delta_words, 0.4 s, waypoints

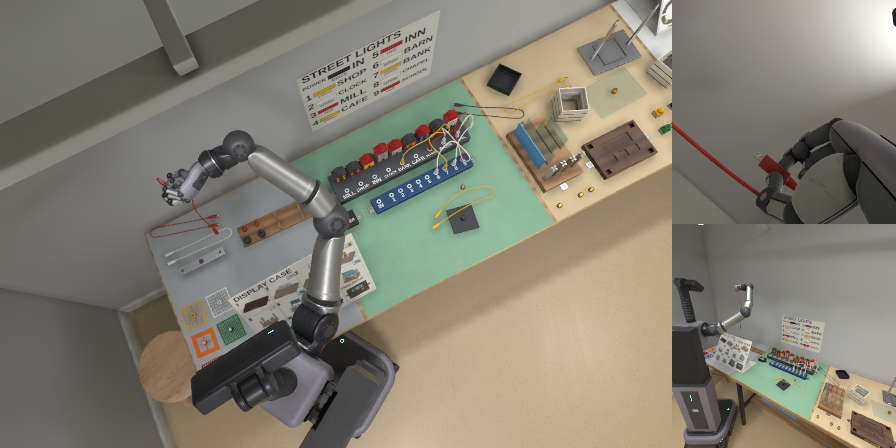R -485 994 374, -99 12 11, -11 0 -99, 0, tips 18 29 90, 16 46 91, 6 38 53, -8 36 47. Base. Camera 1687, -9 96 27, 100 9 0

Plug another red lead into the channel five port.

R right 9 up 92 near 70 ccw 15 tipleft 10 open 1t501520488i505482485m500500500r500500500 B500500500
